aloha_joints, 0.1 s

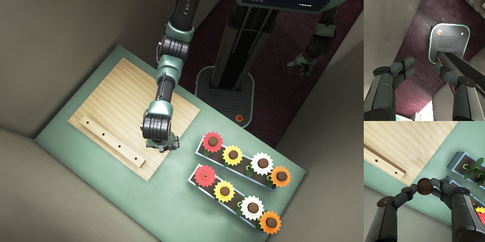R joints 22 12 90 14 -110 -101, 529 -303 221, 5 3 -100, -21 98 2, 25, tips 0 -21 145, 12 20 147, -12 22 146. L joints -59 3 114 0 -55 93, 55 254 12, 0 3 -100, 1 -100 -3, 39, tips 0 29 145, 12 -28 147, -12 -28 147. Torso joints 932. Base. Camera 677 -223 1168, -25 -3 -97, -13 99 1
[-1.024, 0.044, 1.985, -0.007, -0.958, 1.623, 0.31, 0.000, 0.029, 0.145, 0.012, -0.028, 0.147, -0.012, -0.028, 0.147, 0.381, 0.207, 1.577, 0.239, -1.912, -1.765, 0.19, 0.000, -0.021, 0.145, 0.012, 0.020, 0.147, -0.012, 0.022, 0.146, 0.932, 0.000, 0.000, 0.000]

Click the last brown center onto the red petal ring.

[-1.024, 0.044, 1.985, -0.006, -0.958, 1.623, 0.31, 0.000, 0.029, 0.146, 0.012, -0.028, 0.147, -0.012, -0.028, 0.147, 0.506, 0.079, 1.479, 0.108, -1.938, -1.774, 0.08, 0.000, -0.013, 0.143, 0.012, 0.012, 0.145, -0.012, 0.015, 0.144, 0.932, 0.000, 0.000, 0.000]
